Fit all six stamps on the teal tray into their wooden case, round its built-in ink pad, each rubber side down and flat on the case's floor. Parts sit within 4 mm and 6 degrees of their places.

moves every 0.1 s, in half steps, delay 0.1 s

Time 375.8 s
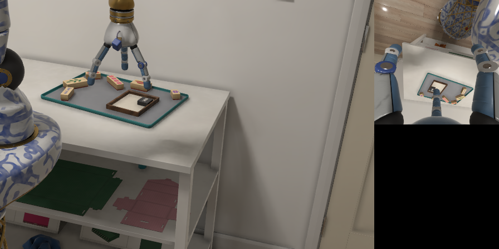C526 R469627577501600500413500550142t500418647i571541647m429541647e399533548

hold
B501500505
B505499519
B510497537
B514496552
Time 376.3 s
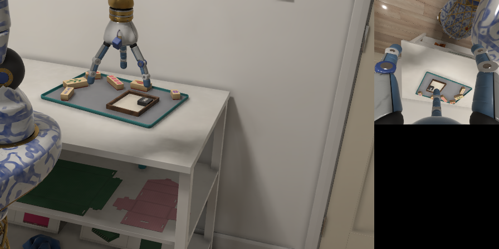C526 R468627581501600501412500547142t500418647i571541647m429541647e399533549

B517496561
B518496565
B516496562
B514497552
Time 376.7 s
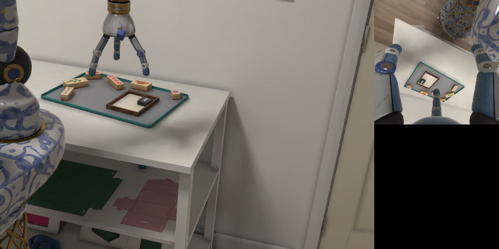C526 R464627599500600501405500531142t500418647i571541647m429541647e402533555

B510498537
B505499519
hold
hold
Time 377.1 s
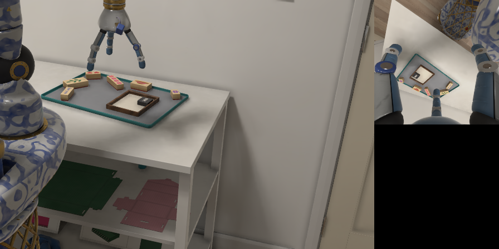C526 R460627608500600501402500522142t500418647i571541647m429541647e402533559

hold
R506504513501506498500t500502500i499499500m501499500
R514508526501514496500t500507500i494497500m506497500
R524516543501522496500t500512500i490494500m510494500
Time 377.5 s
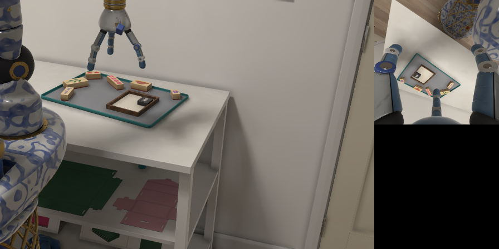C526 R460628610501600501403501525142t500419647i570540647m430540647e403533560

R531520554502528494500t500511500i490495500m510495500
R532524560504532493500t500509500i491495500m509495500
R531526562504532493500t500506500i491495500m509495500
R532526560504532493500t500504500i491494500m509494500
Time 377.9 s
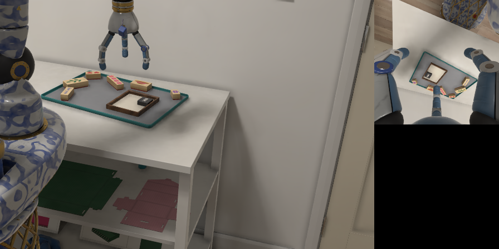C526 R467632621505600502410504544118t500433647i558534647m442534647e411534567

R534526561506530492500t500505500i491495500m509495500
R532526560506530492500t500507500i491495500m509495500
R532526560506532492500t500508500i491495500m509495500
R532528560506532492500t500508500i491494500m509494500
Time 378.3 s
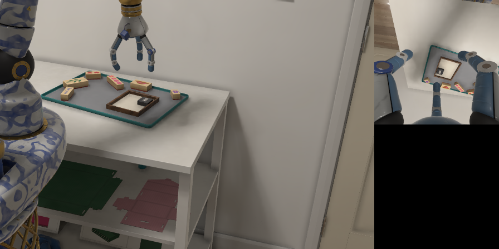C526 R474638636511599503425506566093t500442647i545526647m455526647e422538579

R532530560507532493500t500508500i490494500m510494500
R532530560507530493500t500508500i490494500m510494500
R532530560507530493500t500508500i495497500m505497500
R534530561508532491500t500509500i496498500m504498500
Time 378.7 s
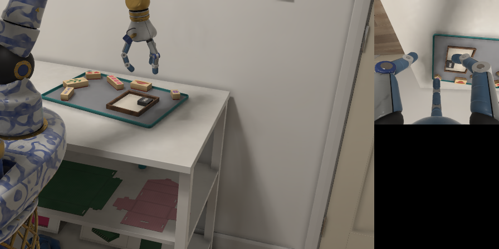C526 R481645649515599504442506582070t500452647i535520647m465520647e428543590

R534530561510532492500t500504499i498499499m502499499
R532532560510530492500t500508498i487492496m513492496
R532534560510530492500t500502500i499499500m501499500
R532534560509530494500t500504501
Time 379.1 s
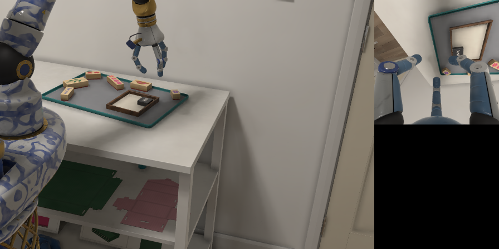C526 R487651660520598505460503592055t500459646i528516645m472516645e432549599

R533534558509530494500t500502501
R534536561510530492500
R534538561510530492500i501501500m499501500
R532538560512530493500
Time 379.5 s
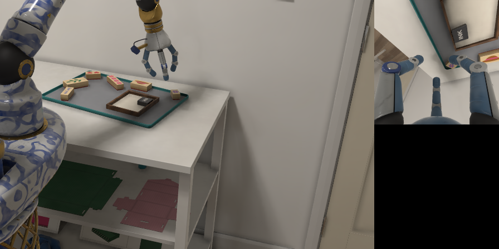C526 R494660675526596506484498599059t500461647i532518647m468518647e435561614

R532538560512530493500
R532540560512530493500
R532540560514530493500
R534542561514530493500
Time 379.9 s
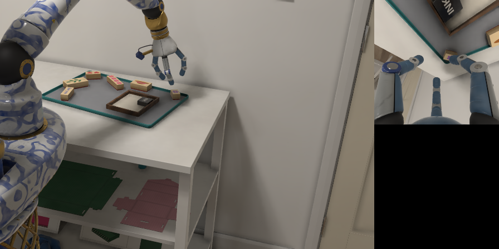C526 R500667686530595507504491600060t500462647i533519647m467519647e437572622

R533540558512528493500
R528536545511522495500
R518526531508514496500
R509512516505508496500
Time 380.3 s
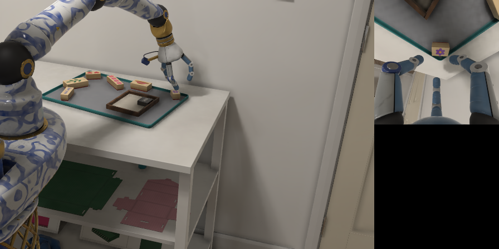C526 R506676698534594508523483596060t500462647i533519647m467519647e440590630

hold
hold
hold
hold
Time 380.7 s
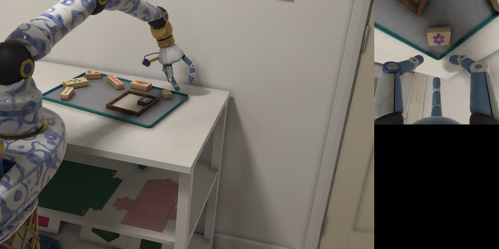C526 R506676699535593509524482595060t500462647i533519647m467519647e440591631

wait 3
R481502499500496500500
R463506497500492500500
R459506497500492500500
R467506495499494502500
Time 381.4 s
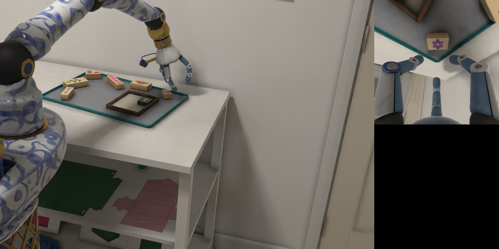C526 R503677699535593510521482596060t500462647i533519647m467519647e438588631

R479504498499496502500
hold
hold
hold
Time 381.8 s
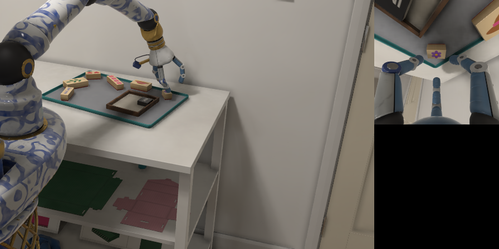C526 R498678698534593511518482597060t500462647i533519647m467519647e435585631

R501512498
R501524498
R502528501
R500522500503500499500t500503500i497498500m503498500
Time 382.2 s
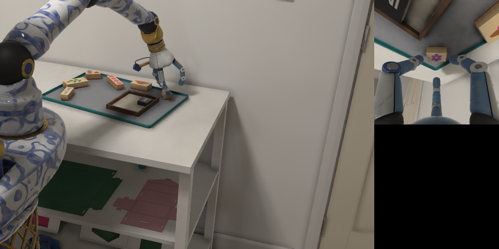C526 R498681698534593510518483597060t500462647i533519647m467519647e435586631

R500512500t500509500i492496500m508496500
Rt500513500i490494500m510494500
Rt500504499i495497499m505497499
Rt500502498i496497498m504498498
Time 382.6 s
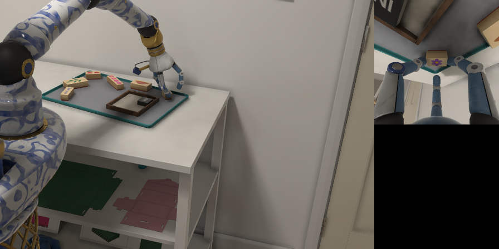C526 R498683698534593511518481597045t500470647i527516647m475515647e436588631

Ri496496498
R500498500t500506499i495495498m504498499
R500490500i496495499
R500478500
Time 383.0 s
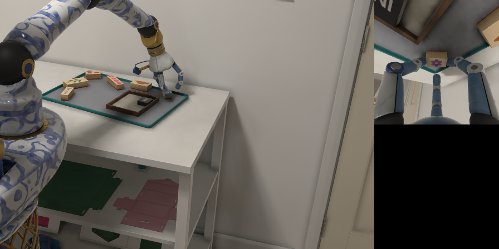C526 R498683698534593512518481597041t500470647i525516646m479512645e436587631

R498464499499498502500
R497456498499494502500
R492462494499484502500
R482476491498474503500
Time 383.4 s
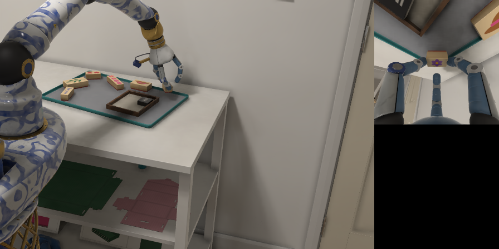C526 R498676698534593512515482597040t500470647i526516647m480512645e435583630

R474486485498460503500
R467492481498450503500
R462496477498444503500
R461500479501442503500
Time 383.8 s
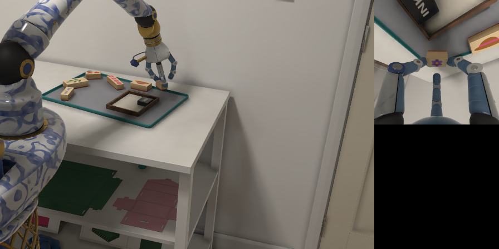C526 R491673694526594522480483596040t500470647i526516647m480512645e438572621

R461502479502442501500
R461504479503444499500
R469504482503456499500
R480506487502470501500
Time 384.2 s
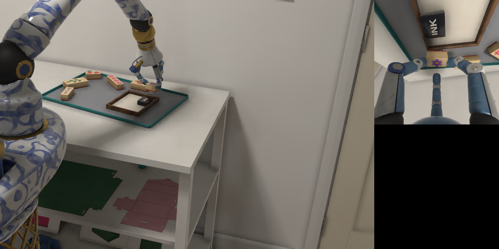C526 R483674690517593532444483581040t500470647i526516647m480512645e443566613

R490504493502486501500
R497502498
hold
Ri495493498
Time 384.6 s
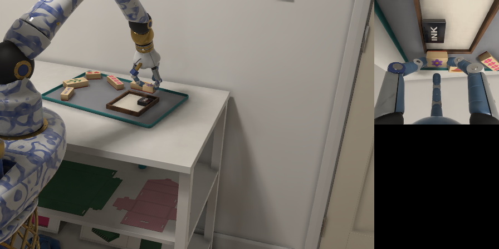C526 R482674689515593533440482578040t500470647i526516647m480512645e445565611

R500502500
R502506497
R504512493500498500500
R504512493
R502508497
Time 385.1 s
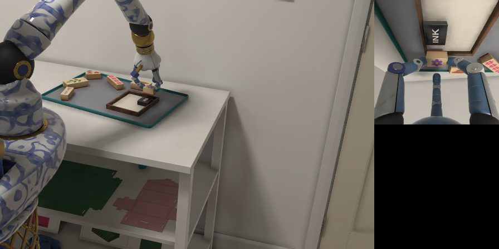C526 R482676688514593533439482577040t500470647i526516647m480512645e446566611

R500508500
R500510500
R498510499
R498508496
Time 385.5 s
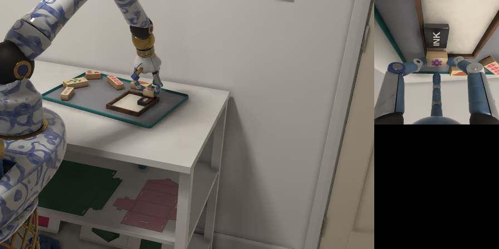C526 R482678688514593533439482577040t500470647i526516647m480512645e447567611

R498508496
R499510497
R501514498
R503516499
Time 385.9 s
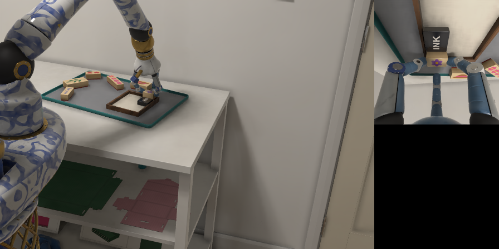C526 R482680688514593533439482577040t500470647i526516647m480512645e447568612

R504510501
hold
R500500500
hold
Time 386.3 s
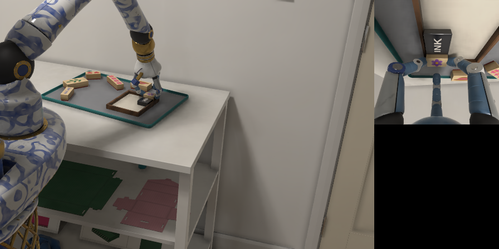C526 R483682688514593533439482577040t500470647i526516647m480512645e448569613

Rt500503499i497495499
Rt500501500i499498500
Rt500499500i501500500
Rt500499500i501501500m499501500
Rt500498500i502501500m498501500
Rt500497500i502501500m497502500
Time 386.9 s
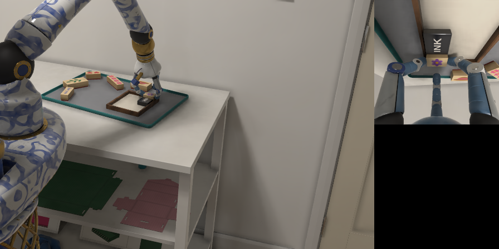C526 R483682688514593533439482577043t500468647i528518647m479512645e447569613

Rt500495500i504502500m493504501
Rt500497499i502500499m493504501
Rm494503501
Rm496502501
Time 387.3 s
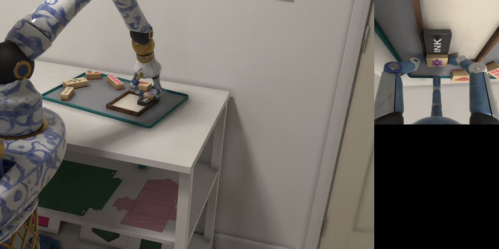C526 R483682688514593533439482577052t500464646i530518647m473516646e448569613

R500498500
R500488500
R500476500
R499464504
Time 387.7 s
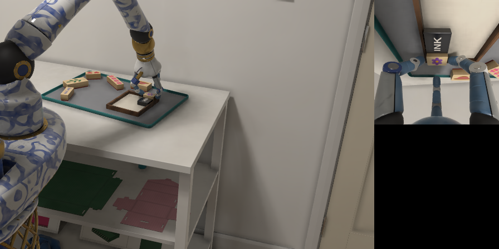C526 R483680688514593533439482577054t500464646i530518646m470517646e447568612

R495462511t500497500i504502500m496502500
R494470520497500501500t500491500i508504500m491505500
R493480529496500502500t500486500i513507500m487507500
R490490541493500503500t500485500i514508500m486508500
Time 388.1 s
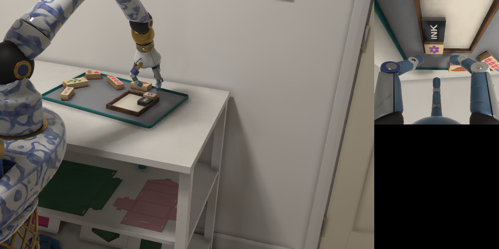C526 R482674691514594532439482577065t500459646i535520646m465520647e445566611

R485494552493500503500
R481498557493498503500i505503500
R483502558493498503500
R483506558493500503500
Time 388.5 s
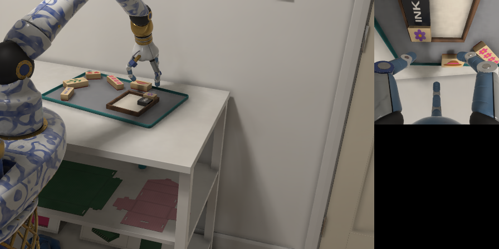C526 R478673703511596527439485578091t500446646i546527647m454527647e443574620

R483510558493500503500
R484514557494498501500
R485516555496498502500
R487514544496500502500
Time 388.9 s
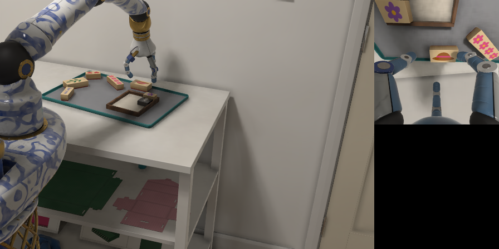C526 R474676714509597522439488578091t500446646i546527647m453527647e441588629

R492512531
R494506516500500500500
R499502504
hold
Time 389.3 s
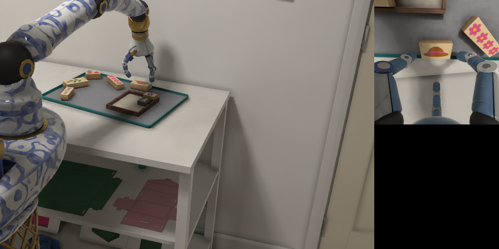C526 R472677718508597521439489578091t500446646i546527647m453527647e440594632

hold
R502514501
R503528502
R503530502
R502522501t500504501i498499500m503499500
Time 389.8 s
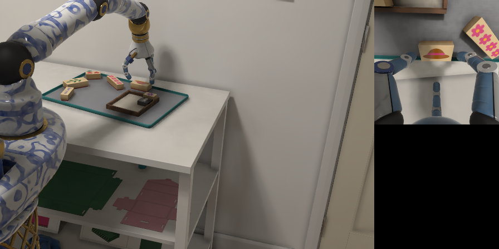C526 R473680719508597521439489578091t500446646i546527647m453527647e440596633

R500512500t500509501i493496500m507496500
Rt500504500i497498500m503499500
Rt500504500i495497500m505497500
Rt500503500i495497500m504497500
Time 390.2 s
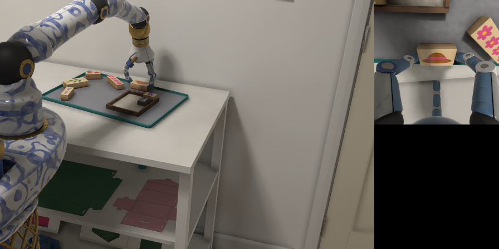C526 R473683719508597521439488578081t500452647i542525647m458525647e440598633

Rt500504500m505497500
R500498500t500504499i495497499
R500490500t500505499i495496499m503498499
R500478500
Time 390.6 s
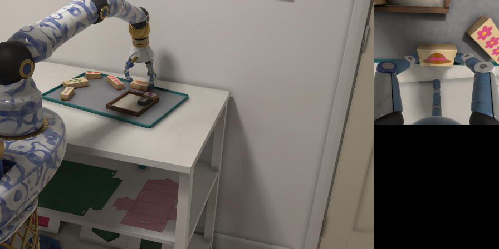C526 R473683719508597521439488578075t500453647i540525647m462522647e440598633

R499464497500502500500i497495500
R502454494499508502500
R503462488499516502500
R502476482498524503500
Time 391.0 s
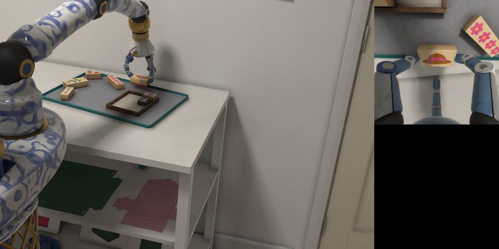C526 R473675718509597521442488581074t500454646i540525647m464521646e439593632

R502488472495538504500
R504492464495548504500
R505494460495552504500
R506494458496554502500
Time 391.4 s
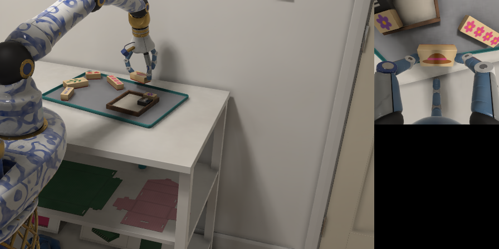C526 R474673713511598516463489592074t500454646i540525647m464521646e438588631

R504496457496554502500
R502496458496554502500
R500498457496554499500
R500498457497554498500
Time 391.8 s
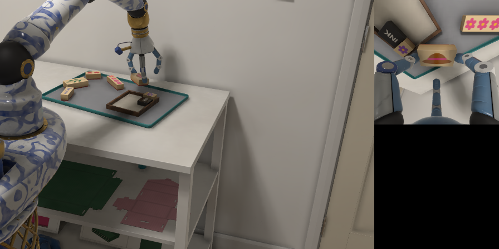C526 R475673704514599509502491600074t500454646i540525647m464521646e435582629

R500500457497554498500
R498500456498554496500
R497500457498552496500
R495500456499552494500
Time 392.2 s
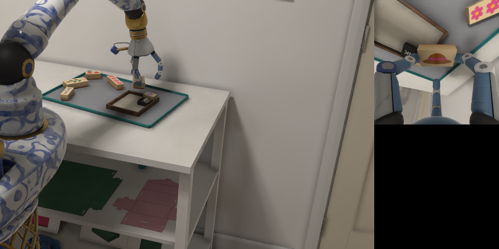C526 R475673694517599501541492591074t500454646i540525647m464521646e431577628

R494504458499554494500i496494499
R494504458500552493500
R495506468499540494500
R496506478498526496500
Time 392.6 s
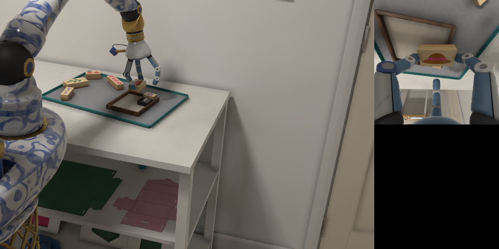C526 R474674684520598493574489566074t500454646i540524647m464521646e425573628

R498504489499512497500
hold
R500498500500500500500
hold
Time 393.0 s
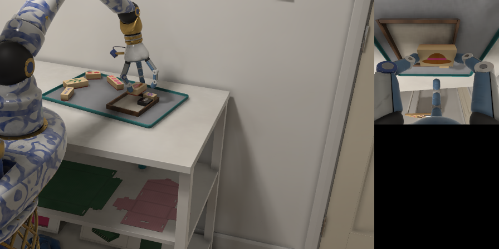C526 R474675682521597492579488560074t500454646i540524647m464521646e424573628

R500500500
R497504501501500503500
R496510499
R497512501501500503500
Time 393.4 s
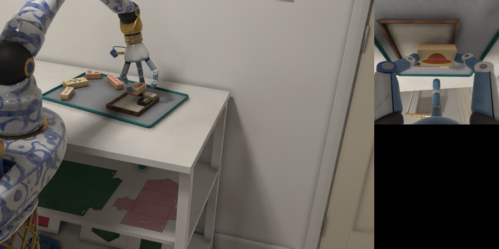C526 R474675682520598491579489560074t500454646i540524647m464521646e424573628

R497512501
R500510500
R501512498
R501510498
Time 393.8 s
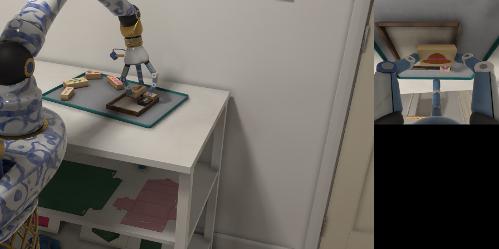C526 R473678682519598491580490560074t500454646i540524647m464521646e424574629

R503508499
R503508499
R501510498
R500512500
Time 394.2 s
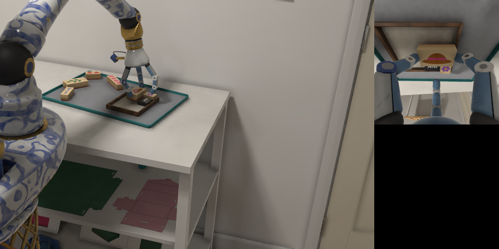C526 R474680682519598492580490560074t500454646i540524647m464521646e425576630

R501514503
hold
R502504501
hold
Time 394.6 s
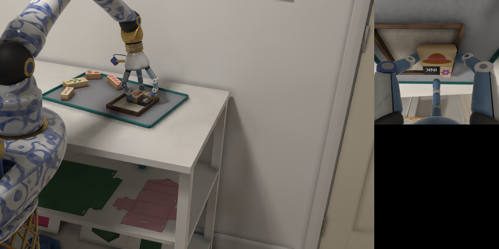C526 R474682683519598491580490560074t500454646i540524647m464521646e425577630

hold
Rt500503500i498496500
Rt500501500i499499500
Rt500499500i501500500
Rt500499500i501501500m499501500
